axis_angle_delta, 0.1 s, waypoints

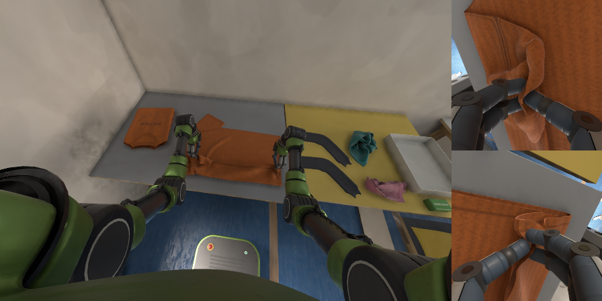R 573 -217 50, -47 0 -88, -83 -35 44, 0, tips 0 -5 141, 12 7 144, -12 8 144. L 576 260 58, -46 -1 -89, 86 -27 -44, 0, tips 0 5 140, 12 -9 144, -12 -8 144. Base. Head 8 56. Camera 106 10 853, 55 8 -83, 14 -99 0

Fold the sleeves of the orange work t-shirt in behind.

right position: 0.1 0.1 -0.1; rotation: -0.20 -0.98 0.04 0.6; thumb: 0.0 2.1 -1.3; index: 0.0 -1.9 -1.0; middle: 0.0 -1.9 -0.9
left position: 0.1 0.0 -0.3; rotation: -0.20 0.92 -0.33 0.3; thumb: 0.0 -2.0 -1.2; index: 0.0 1.8 -0.8; middle: 0.0 1.8 -0.9
base: 0.0 0.0 0.0
head: 0.2 0.0
